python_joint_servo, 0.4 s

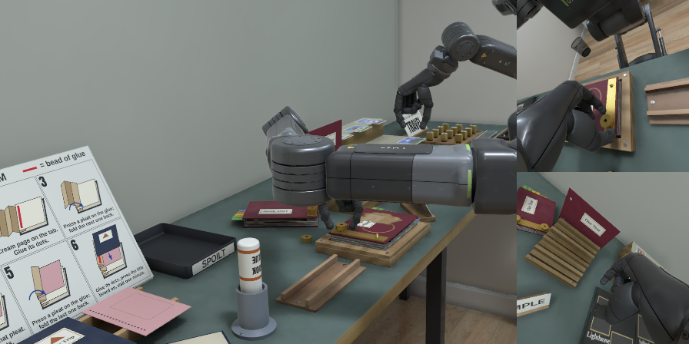R joints 108 77 -70 122 -100 86 -135, 455 -328 194, 0 0 -100, 100 0 0, 20, tips 15 22 124, 15 71 125, 6 43 74, -10 40 66, -22 39 60. L joints 100 22 -90 78 128 -94 -95, 456 52 62, 0 -1 -100, 89 46 -1, 17, tips 16 -25 124, 15 -69 126, 6 -44 74, -10 -40 66, -22 -39 59. Torso joints 179. Base. Camera -94 1082 495, 57 -78 -26, -82 -57 -6
right.servo_j([1.878, 1.336, -1.220, 2.127, -1.751, 1.507, -2.363])
right.gripper.move(0.020)
right.move_thumb(0.015, 0.022, 0.124)
right.move_index(0.015, 0.071, 0.125)
right.move_middle(0.006, 0.043, 0.074)
right.move_ring(-0.010, 0.040, 0.066)
right.move_little(-0.022, 0.039, 0.060)
left.servo_j([1.752, 0.391, -1.566, 1.368, 2.230, -1.645, -1.663])
left.gripper.move(0.017)
left.move_thumb(0.016, -0.025, 0.124)
left.move_index(0.015, -0.069, 0.126)
left.move_middle(0.006, -0.044, 0.074)
left.move_ring(-0.010, -0.040, 0.066)
left.move_little(-0.022, -0.039, 0.059)
torso.move(0.179)
base.move(0.000, 0.000, 0.000)

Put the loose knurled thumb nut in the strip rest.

right.servo_j([1.880, 1.336, -1.218, 2.126, -1.749, 1.509, -2.364])
right.move_middle(0.006, 0.044, 0.074)
right.move_ring(-0.010, 0.041, 0.066)
right.move_little(-0.021, 0.039, 0.060)
left.servo_j([1.764, 0.448, -1.580, 1.433, 2.236, -1.528, -1.507])
left.gripper.move(0.000)
left.move_thumb(0.016, -0.040, 0.121)
left.move_index(0.016, -0.053, 0.123)
left.move_middle(0.006, -0.044, 0.072)
left.move_ring(-0.010, -0.040, 0.065)
left.move_little(-0.021, -0.039, 0.059)
torso.move(0.178)
